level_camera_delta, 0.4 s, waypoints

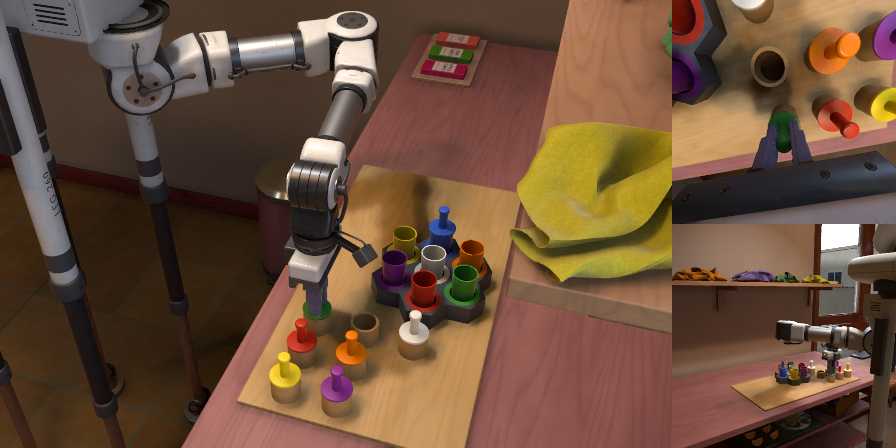R -31 822 834, 0 100 0, -31 0 -95, 16. Base. Camera 888, 0 62 78, 100 0 0

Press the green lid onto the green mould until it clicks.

R526430504500500500497 B500500500
